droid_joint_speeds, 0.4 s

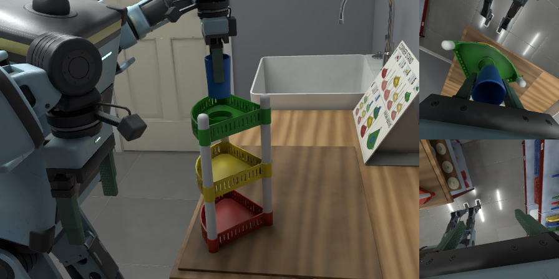R joints 113 89 -70 138 -70 107 -128, 268 -374 327, 0 0 -100, 0 -100 0, 110. L joints 129 29 -84 112 -66 98 101, 368 86 383, 0 0 -100, -26 97 0, 53. Torso joints 479. Base. Camera 551 -901 676, -19 89 -41, 98 18 -7

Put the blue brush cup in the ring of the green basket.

[0.00, 0.01, 0.00, 0.00, 0.00, 0.00, -0.01, 0.00, -0.10, -0.04, -0.07, 0.08, -0.13, -0.11, 0.07, 0.54, 0.000, 0.000, 0.000, 0.000]
